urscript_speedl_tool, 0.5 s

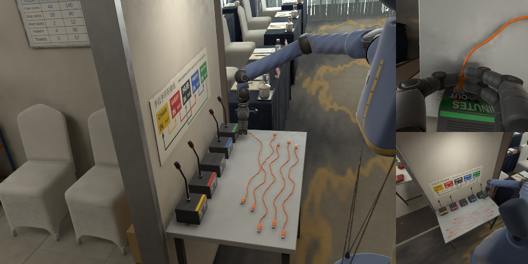R 174 1055 2036, -5 100 0, -17 -1 -99, 5, tips 0 -16 159, 15 11 161, -15 13 161. Base. Camera 1085, -5 45 89, 99 10 0

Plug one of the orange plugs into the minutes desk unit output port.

speedl(in_tool([-0.020, -0.003, 0.001, 0.00, 0.00, 0.00]), a=5)
rq_move(255)
set_thumb([0.000, 0.000, 0.000])
set_index([0.000, 0.000, 0.000])
set_middle([0.000, 0.000, 0.000])
set_base([0.000, 0.000, 0.000])
